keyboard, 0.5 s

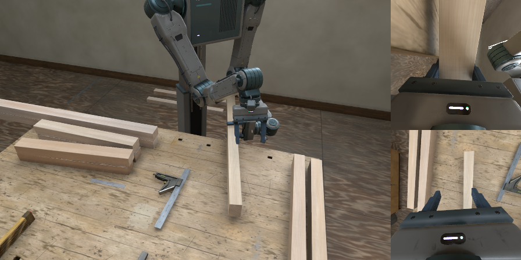R 187 628 786, 7 95 -31, -100 7 1, 76. L 157 832 1113, -99 -2 -14, 1 -100 2, 64. Camera 1743, 0 60 80, 100 0 0

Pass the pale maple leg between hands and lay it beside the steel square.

L> d26 r50 s65 k6 e1 j2 x10
